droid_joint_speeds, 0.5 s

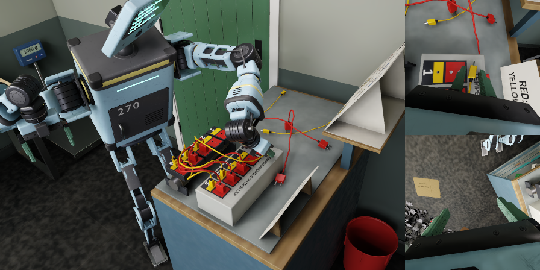R joints 137 77 -79 124 -63 115 -126, 321 -367 310, 0 0 -100, 0 100 0, 110. L joints 123 22 -118 75 86 -101 -34, 569 279 117, -6 61 -79, 99 11 0, 30. Torso joints 449. Base. Camera 1303 -342 936, -71 36 -60, 52 85 -11

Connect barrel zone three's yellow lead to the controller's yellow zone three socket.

[0.00, 0.00, 0.00, 0.00, 0.00, 0.00, 0.00, 0.00, 0.02, 0.01, 0.02, 0.01, 0.01, -0.01, -0.01, 1.00, 0.000, 0.000, 0.000, 0.000]
